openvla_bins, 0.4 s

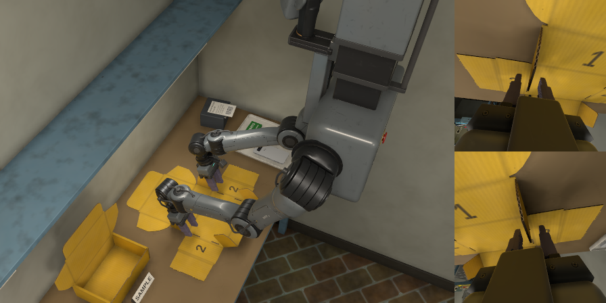R -41 131 1984, 31 76 57, 41 -65 63, 36. L -135 285 1841, 33 72 61, 41 -69 60, 36. Base. Camera 1603, 2 -67 -74

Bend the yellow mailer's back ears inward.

89 121 146 127 115 139 1 90 120 146 140 120 135 1 128 128 128
